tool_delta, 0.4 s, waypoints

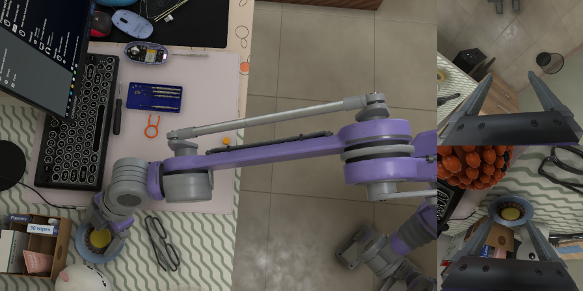R -246 1012 82, -42 85 -31, 60 0 -80, 73. L 267 827 -304, 0 100 0, 73 0 -69, 80. Camera 1054, 1 96 27, 100 -1 0

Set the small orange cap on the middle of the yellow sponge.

R548483398500500500494 L500500500
